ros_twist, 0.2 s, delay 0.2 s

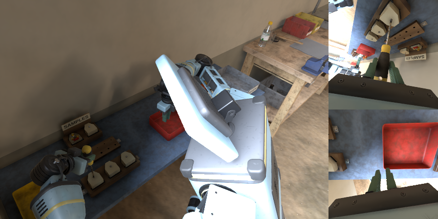R 361 -220 156, 0 0 -100, -30 -95 0, 15. L 562 150 218, -5 -78 -63, 100 -6 -1, 33. Base. Camera 167 576 973, 19 -71 -68, -95 -32 7

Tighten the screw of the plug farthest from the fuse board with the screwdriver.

right_twist: {linear: {x: 0.000, y: 0.000, z: 0.000}, angular: {x: 0.00, y: 0.00, z: 0.00}}
right_gripper: {position: 0.015}
left_twist: {linear: {x: 0.003, y: -0.002, z: 0.000}, angular: {x: -0.03, y: -0.01, z: -0.72}}
left_gripper: {position: 0.000}
cmd_vel: {linear: {x: 0.000, y: 0.000}, angular: {z: 0.00}}
